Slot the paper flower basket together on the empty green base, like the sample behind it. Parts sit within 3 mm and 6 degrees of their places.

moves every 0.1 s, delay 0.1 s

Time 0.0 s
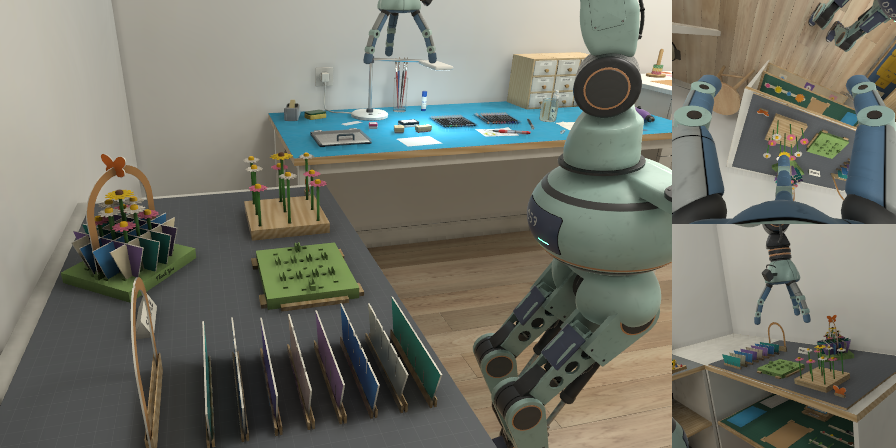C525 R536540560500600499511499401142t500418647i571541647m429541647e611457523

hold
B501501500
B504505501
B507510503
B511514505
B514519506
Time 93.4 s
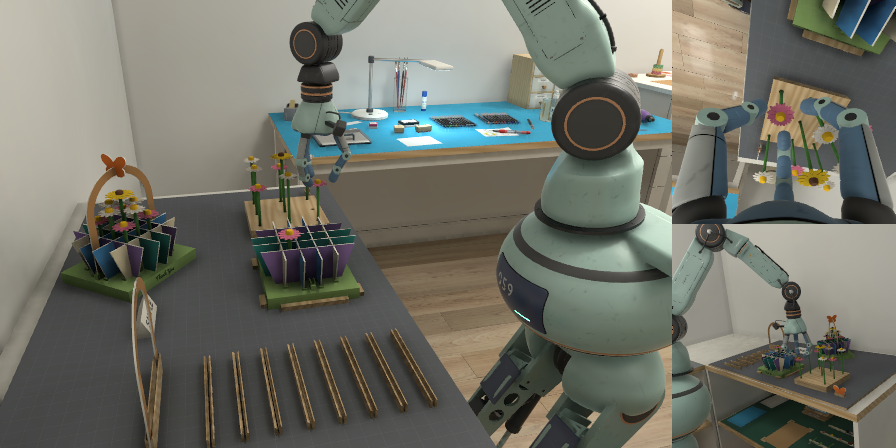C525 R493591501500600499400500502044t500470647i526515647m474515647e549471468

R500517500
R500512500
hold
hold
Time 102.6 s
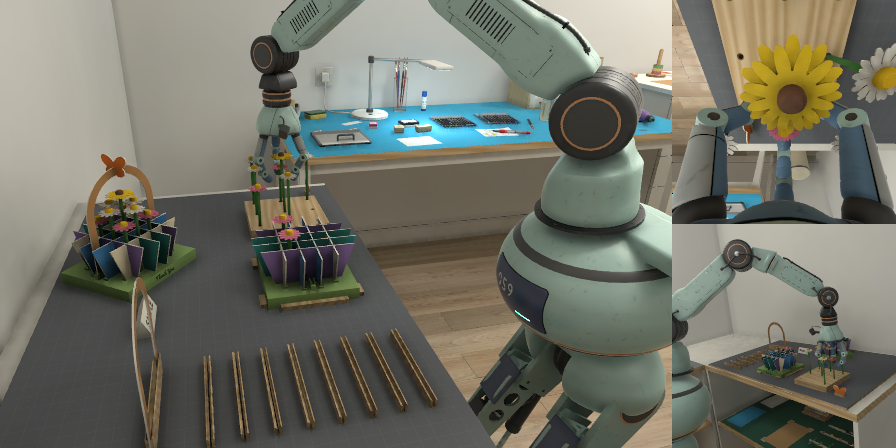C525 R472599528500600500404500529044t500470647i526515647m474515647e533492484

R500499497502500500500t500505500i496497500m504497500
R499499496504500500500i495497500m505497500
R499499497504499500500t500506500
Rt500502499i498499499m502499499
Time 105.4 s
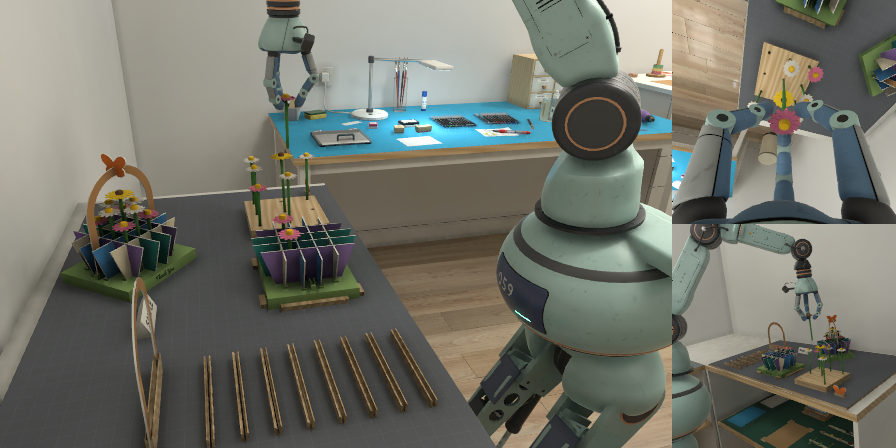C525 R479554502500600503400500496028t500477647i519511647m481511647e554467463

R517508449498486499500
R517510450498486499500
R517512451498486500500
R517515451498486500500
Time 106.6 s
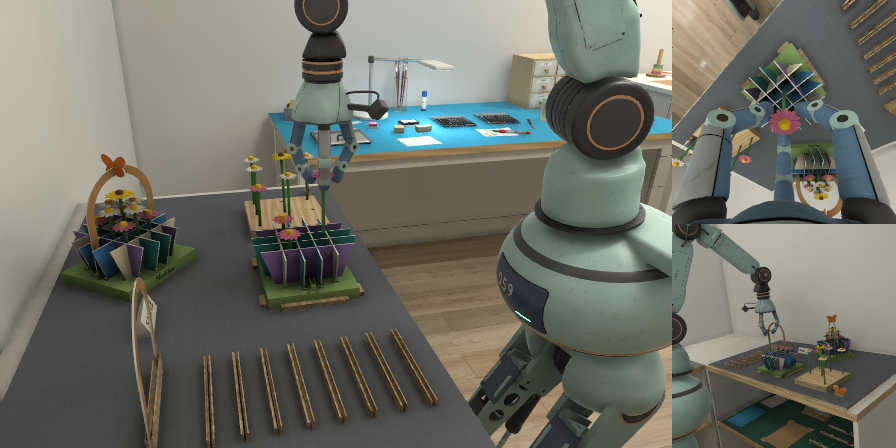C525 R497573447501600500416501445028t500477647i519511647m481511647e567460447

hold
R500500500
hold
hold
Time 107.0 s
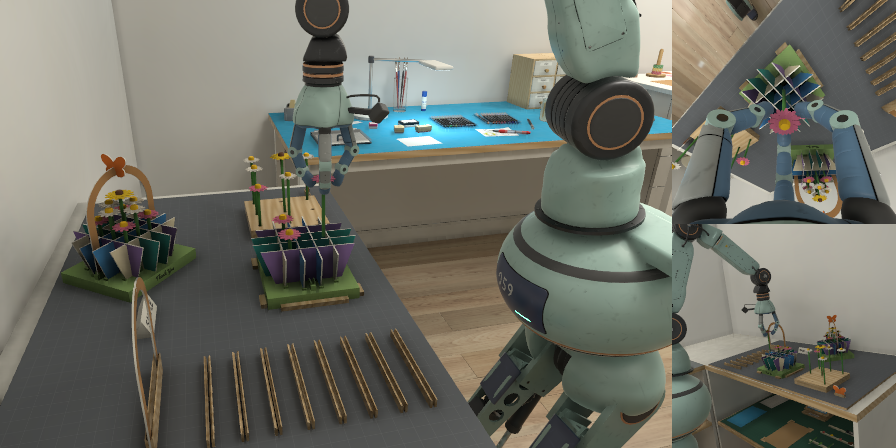C525 R497574447501600499416500445028t500477647i519511647m481511647e567460447

hold
R500510501
R500521501
R500530501
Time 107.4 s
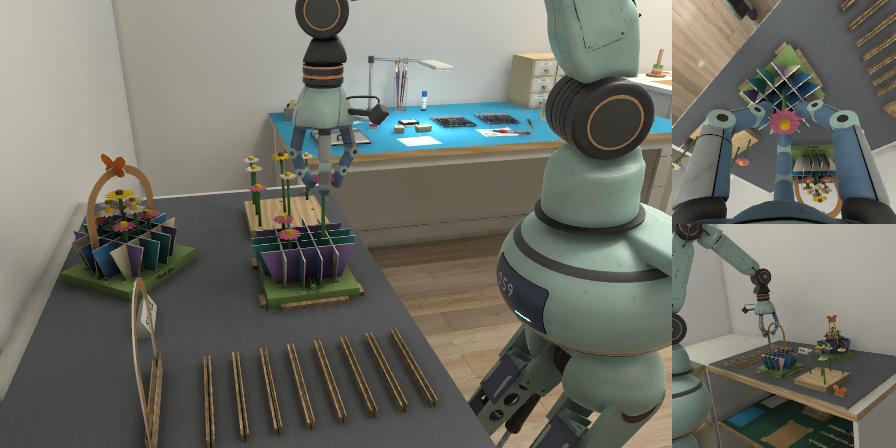C525 R497575447501600499416500445028t500477647i519511647m481511647e566460447

R500533500500500501500
R500528500
R500519500
R501513500
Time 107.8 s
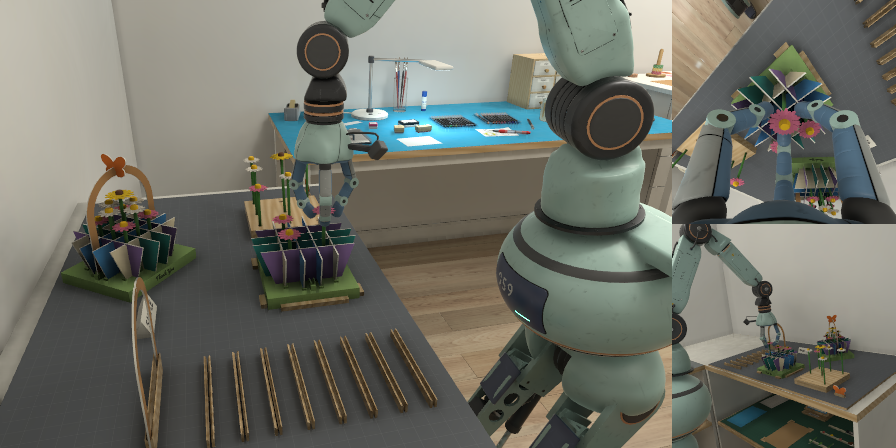C525 R497588447500600499416500445028t500477647i519511647m481511647e558464446

R501510500
R501509499499500499500
R502509498
R502509499
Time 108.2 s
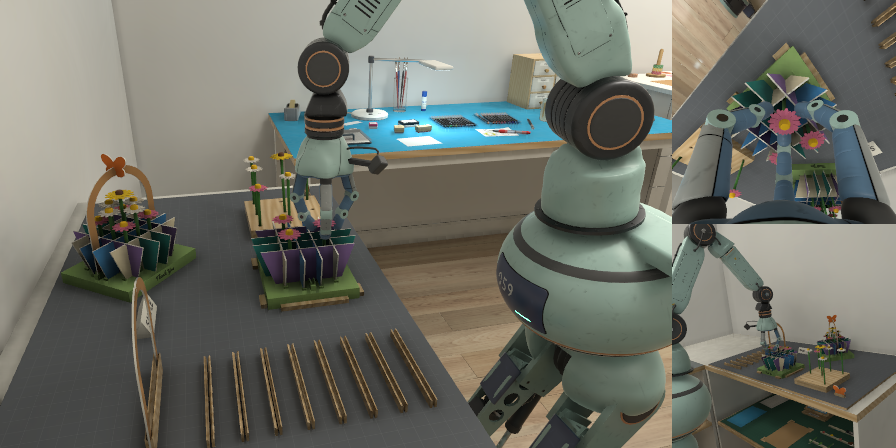C525 R498594447501600499416500445028t500477647i519511647m481511647e555466446

R501509499
R500505500
hold
hold
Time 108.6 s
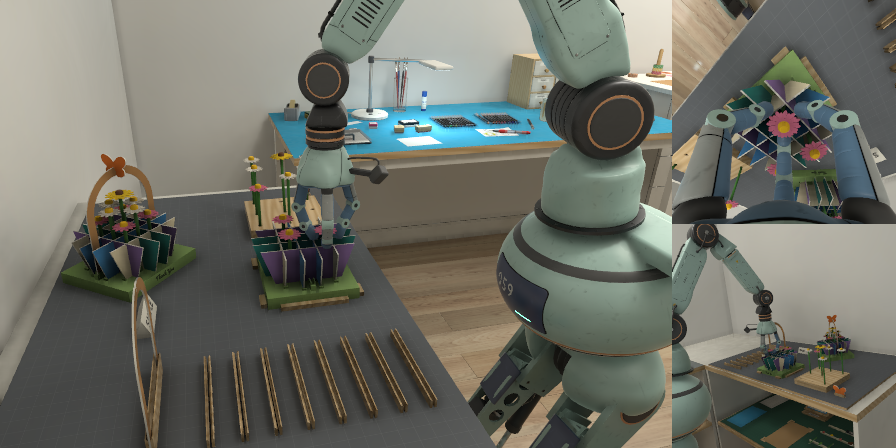C525 R498597447501600498416500445028t500477647i519511647m481511647e552467446

R500500500
Rt500495500i505503500m495503500
Rt500493500i506503500m494503500
hold
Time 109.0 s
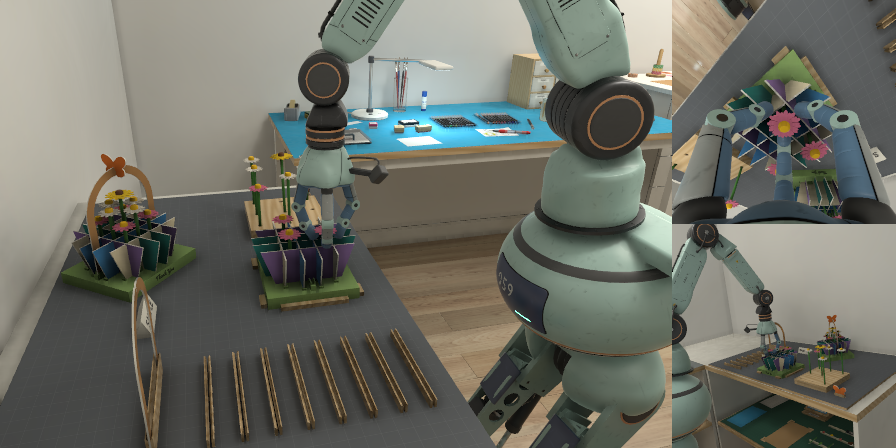C525 R498597447501600498416500445030t500476647i520512647m480512647e552467446

hold
hold
hold
R500499500
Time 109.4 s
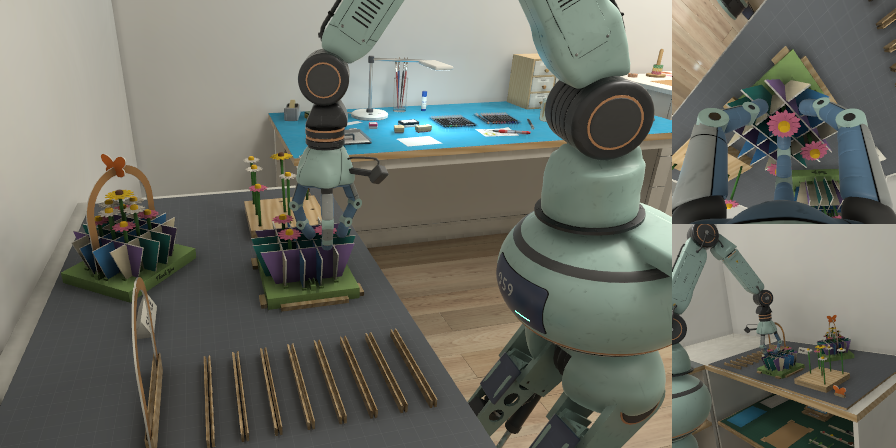C525 R498597447501600498416500445042t500471647i525514647m475514647e552467446

R500493500
R500486500
R499478503
R497473508
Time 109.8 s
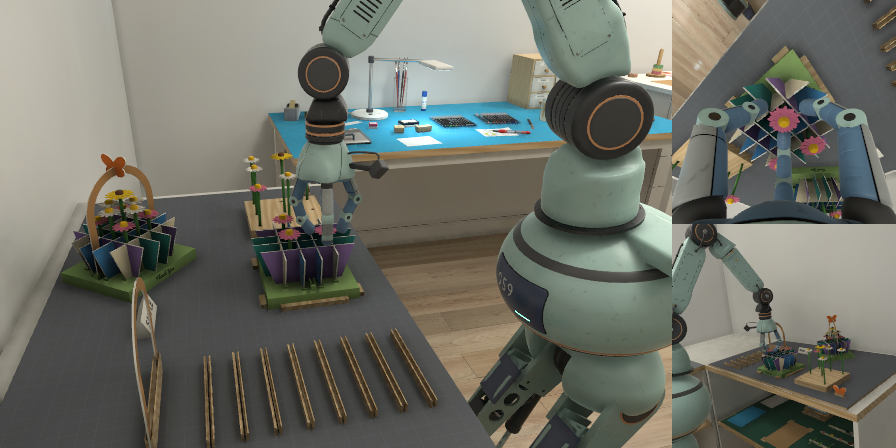C525 R498594447501600498416500445042t500471647i525514647m475514647e555466446

R492476520500499500500
R487481533500498500500
R483488543501497500500
R481493549
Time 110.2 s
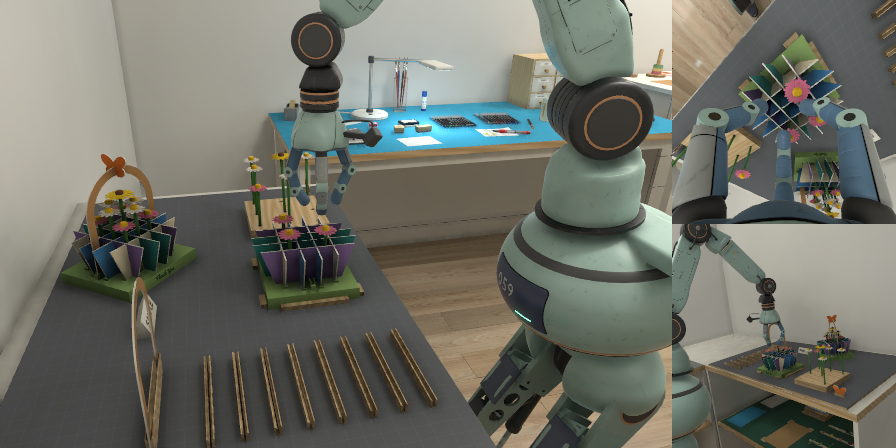C525 R495584455501600498417500444042t500471647i525514647m475514647e559463449

R480497551501498500500
R480500550501498500500
R480503550501498501500
R481505549501497501500
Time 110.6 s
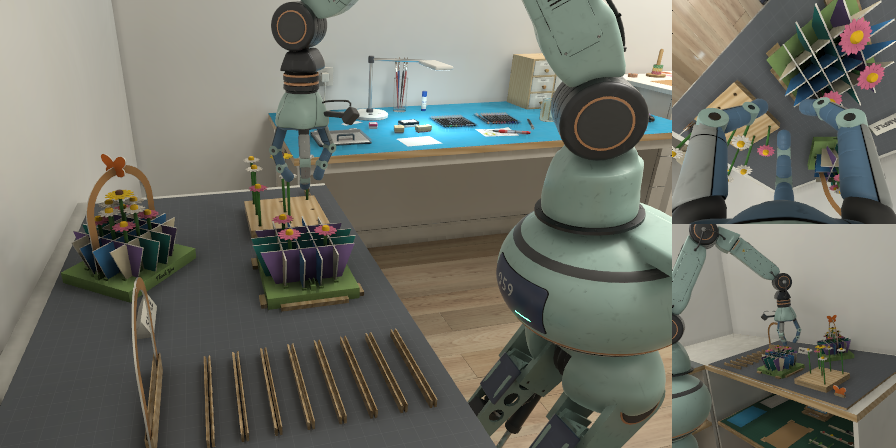C525 R487582477501600499419500441042t500471647i525514647m475514647e553467457

R484508543
R486511535502499500500
R491516521
R496520509
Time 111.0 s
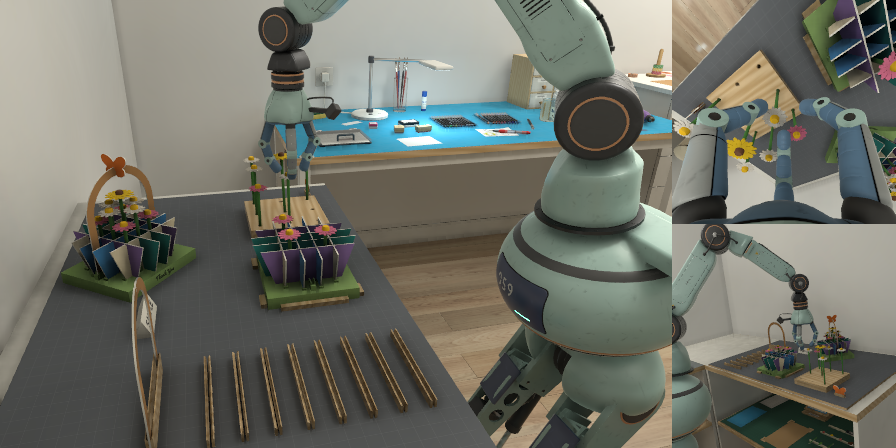C525 R480585496501600499421500438042t500471647i525514647m475514647e545474466

R499519502500500501500
R501516500
R501509500
R500503499
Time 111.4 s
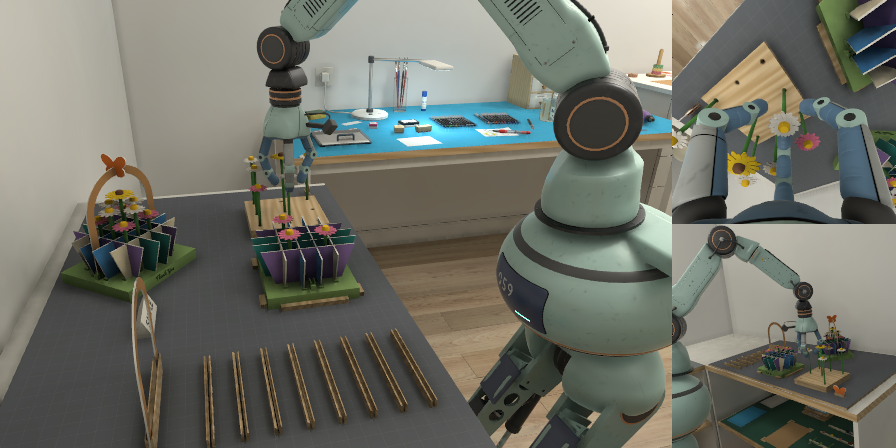C525 R479593499500600500421500438042t500471647i525514647m475514647e541477468

hold
hold
hold
Rt500505500i496498500m505497500
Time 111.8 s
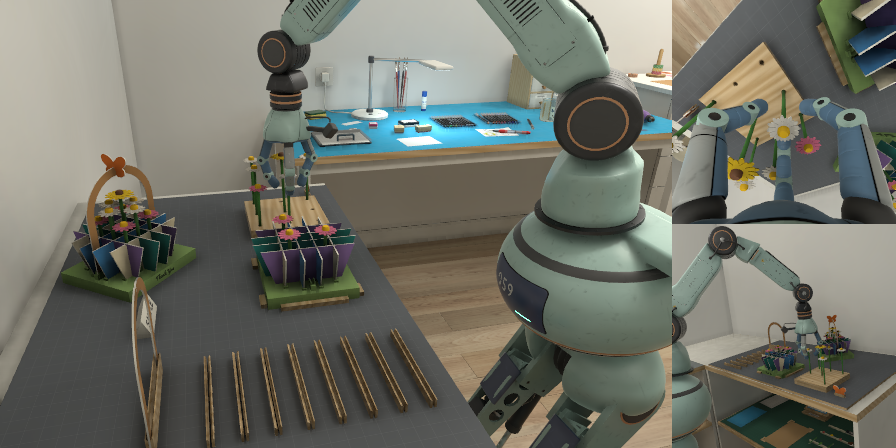C525 R479594498500600500421500438042t500471647i525514647m475514647e540477468

R499499500
Rt500505500i496497500
Rt500502499i498499499m502499499
Rt500505499i494497498m506497498
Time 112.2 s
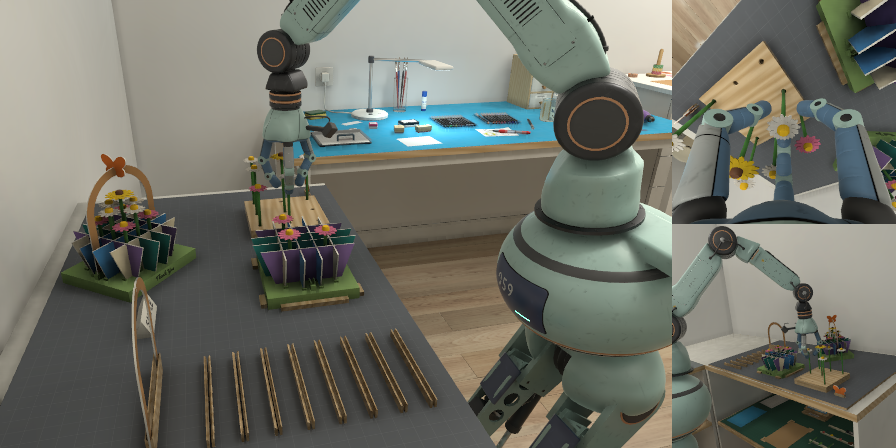C525 R479593498500600500421500438033t500475647i522512647m479512647e540477468

Rt500503500i498499500m502499500
Rt500502499i497498499m503498499
Rt500499501i502501501m499501501
Rt500500501i500500501
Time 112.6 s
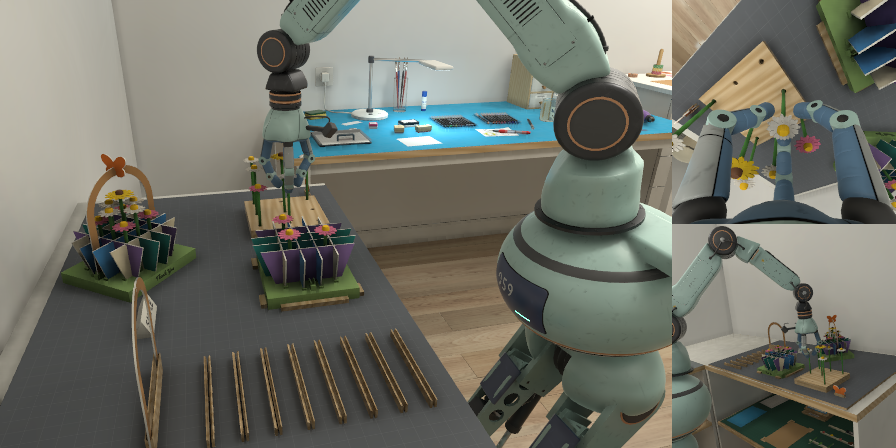C525 R479593498500600500421500438025t500479646i518511646m483510646e540477468

Rt500500501
hold
hold
R500495500
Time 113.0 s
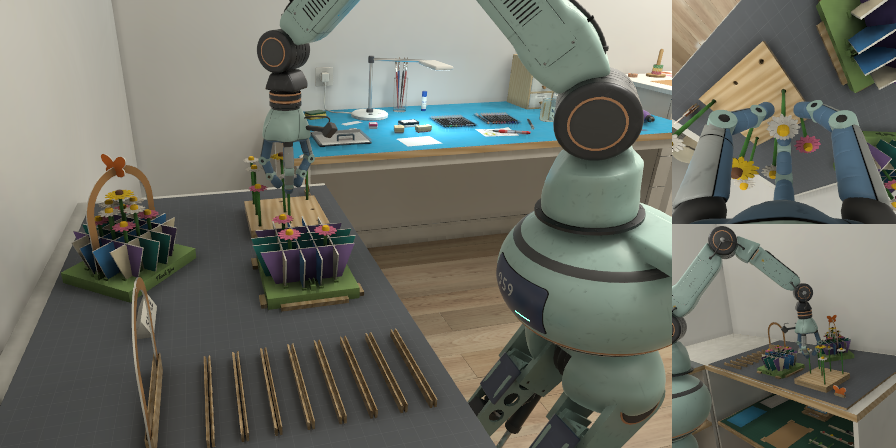C525 R479593498500600500421500438026t500479647i519511647m482511646e540477468

R500488500
R500483500
R500478498500499500500
R501471490500495500500
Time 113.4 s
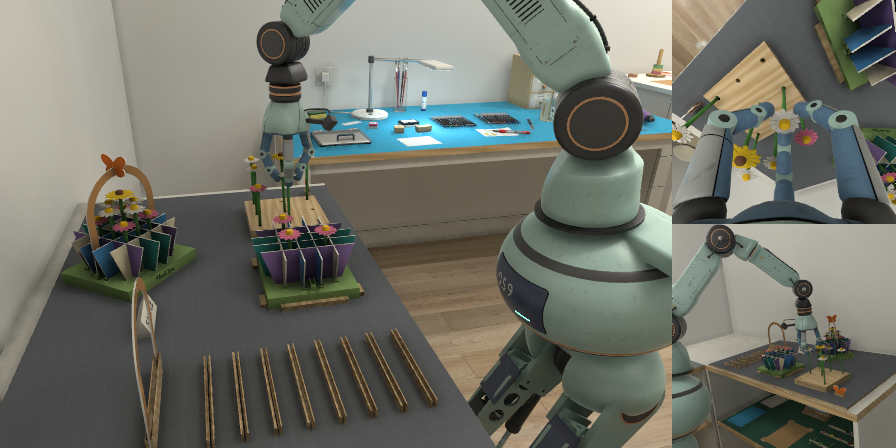C525 R479589498500600500421500438026t500479647i518511647m482511646e542476467

R502466480500491500500
R503466469500488500500
R504468460500486499500
R504471455500486499500
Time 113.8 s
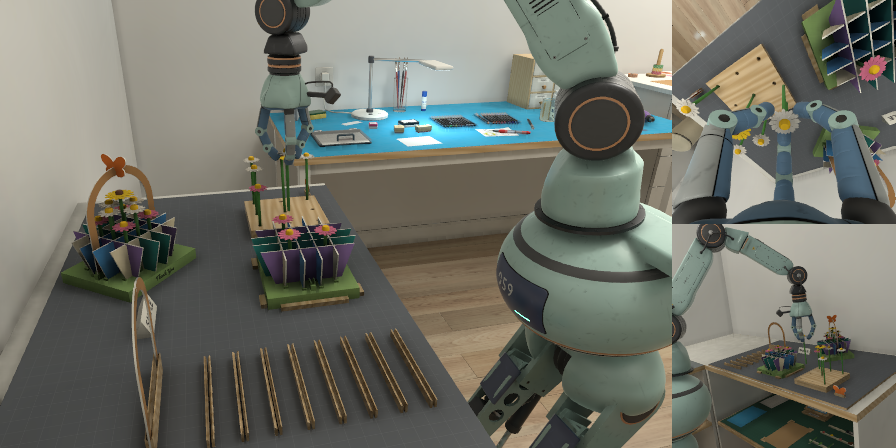C525 R479575490499600500430500429026t500479647i518511647m482511646e549469461

R504475453500486500500
R504478451500485500500
R504482450499485499500
R504489454499487499500
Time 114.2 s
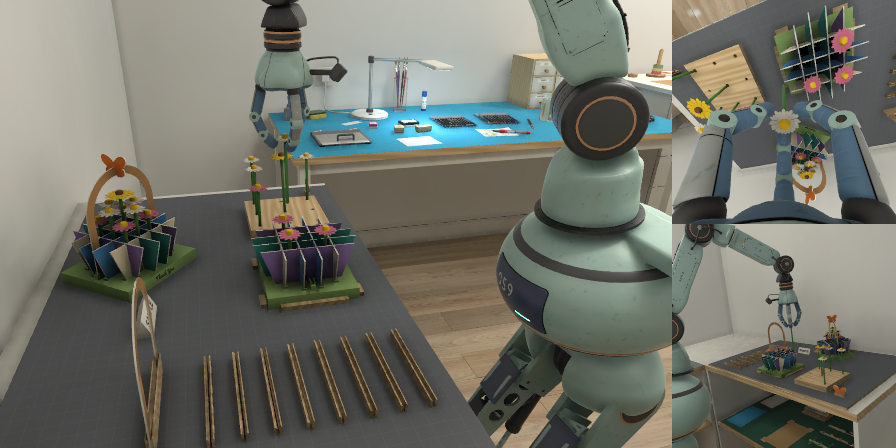C525 R481564469500600501447501415026t500479647i518511647m482511646e558464453

R503496460499489500500
R502504472499493500500
R501509485499496500500
R500507494
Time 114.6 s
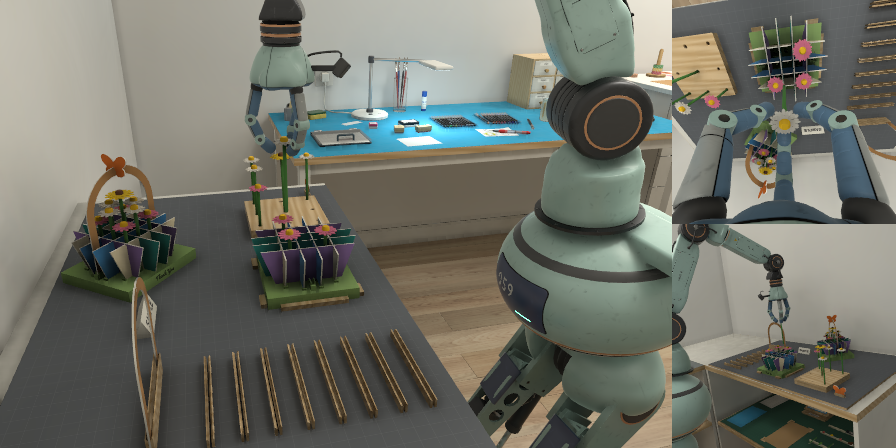C525 R482561452500600500462500408026t500479647i518511647m482511646e561462448

R500503499
hold
hold
hold
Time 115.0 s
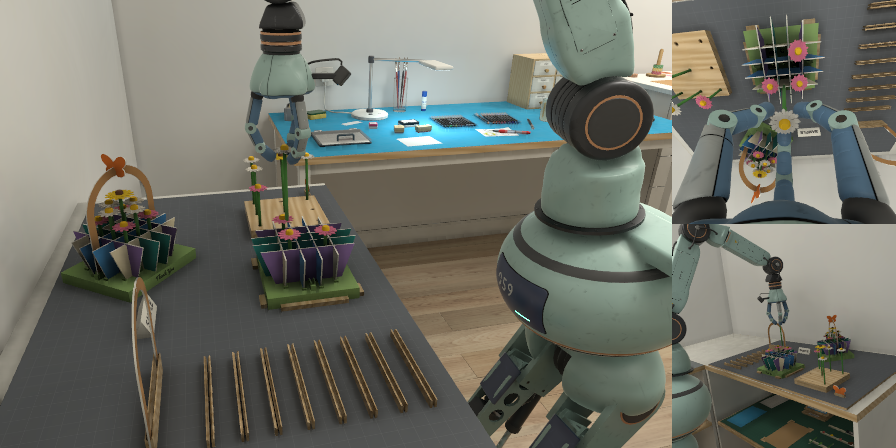C525 R482563451500600500463500407026t500479647i518511647m482511646e560463448

hold
hold
R500508501
R499518501500500499500
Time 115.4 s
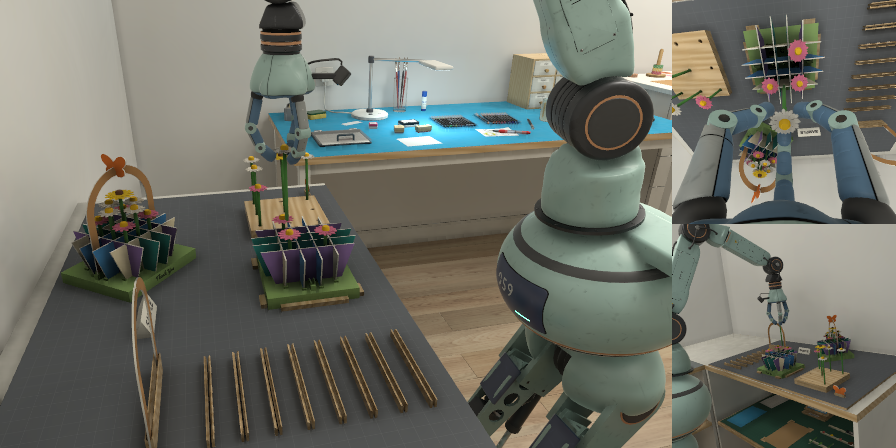C525 R482563451500600500463500407026t500479647i518511647m482511646e560463448

R499528501
R500534500
R500534500
R500531500
